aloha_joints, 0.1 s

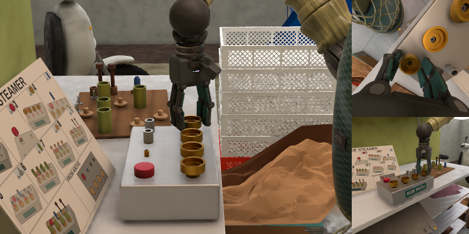R joints 147 35 47 131 -55 -62 -36, 513 -101 113, 0 -1 -100, 96 27 0, 52. Torso joints 466. Camera 732 1112 581, -14 -92 -35, -99 16 -2
[2.563, 0.603, 0.820, 2.285, -0.964, -1.088, -0.629, 0.46, 0.466]

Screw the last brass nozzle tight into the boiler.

[2.503, 0.643, 0.888, 2.287, -1.008, -1.142, -0.965, 0.46, 0.467]
